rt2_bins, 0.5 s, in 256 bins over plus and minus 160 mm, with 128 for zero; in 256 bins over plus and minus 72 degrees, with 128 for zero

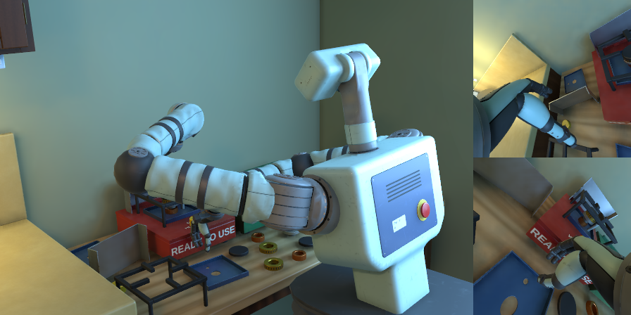R 508 118 61, -5 1 -100, 99 -16 -5, 32, tips 13 17 105, 20 61 106, 5 62 105. L 558 222 263, 0 0 -100, -82 -57 0, 81, tips 13 10 103, 18 -89 104, 3 -90 105. Base. Camera -586 996 724, 70 -65 -28, -69 -72 -4

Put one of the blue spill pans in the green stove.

0 127 128 104 128 128 129 153 128 128 128 128 128 128 128 128 128 128 128 128 128 128 128 0 128 128 128 128 128 128 128 128 128 128 128 128
